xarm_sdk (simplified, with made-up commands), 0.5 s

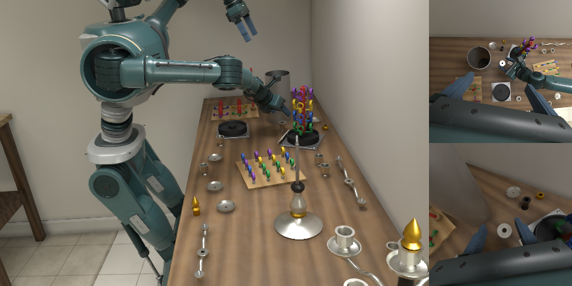R 533 209 881, 50 54 -68, 73 -69 -1, 60. L 437 262 1175, 41 -10 -91, -25 -97 0, 110. Base. Camera 382 -1266 1439, -7 91 -41, 99 4 -10
right.set_servo_cartesian([533.5, 209.4, 881.3, -179.2, -47.0, 46.0])
right.set_gripper_position(462)
left.set_servo_cartesian([437.1, 261.7, 1174.6, -179.9, -24.9, -14.4])
left.set_gripper_position(850)
base.move(0.0, 0.0, 0.0)

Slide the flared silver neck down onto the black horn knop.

right.set_servo_cartesian([536.8, 211.1, 872.8, -179.6, -47.2, 45.8])
left.set_servo_cartesian([437.0, 261.1, 1174.8, -179.9, -24.9, -14.4])
base.move(0.0, -0.1, 0.0)
